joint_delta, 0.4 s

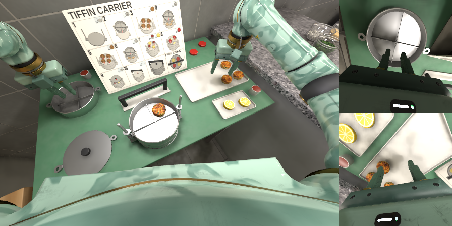R joints 73 42 -52 95 126 -142 -70, 532 -265 79, 0 0 -100, 20 98 0, 66. L joints 113 70 -109 107 123 -99 88, 465 377 74, 0 0 -100, 37 -93 0, 29. Torso joints 271. Base. Camera 158 -5 436, 46 -4 -89, -8 -100 0

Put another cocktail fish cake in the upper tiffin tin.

R410524582462402536362500
